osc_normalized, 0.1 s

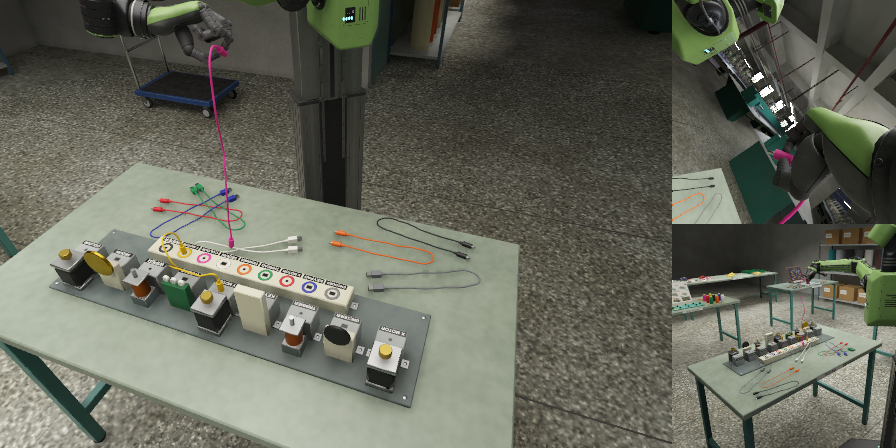R 435 -409 520, 42 57 -71, -5 79 61, 2, tips 18 34 106, 19 56 108, 7 45 63, -10 43 56. Base. Camera 1281 -505 796, -70 27 -66, 36 93 -1

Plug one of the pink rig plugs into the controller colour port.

[0.000, 0.000, 0.000, 0.000, 0.000, 0.000, 1.00, 0.000, 0.000, 0.000, 0.000, 0.000, 0.000, 0.000, 0.000, 0.000, 0.000, 0.000, 0.000, 0.000, 0.000, 0.000]
